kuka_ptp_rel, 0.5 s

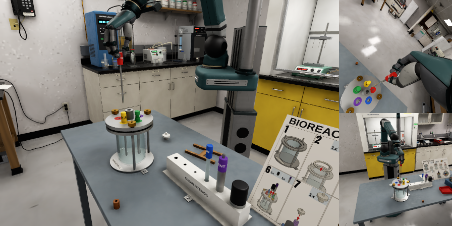R joints -47 13 105 25 0, 428 421 428, 1 1 -100, 68 73 1, 10, tips 15 35 124, 24 59 125, 6 61 126. Torso joints 738. Base. Camera 206 1105 478, 7 -93 -35, -100 -8 1

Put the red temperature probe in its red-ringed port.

PTP_REL {A1 2.07, A2 4.40, A3 2.53, A4 -7.24, A5 -0.27}
GRIP(0.0)
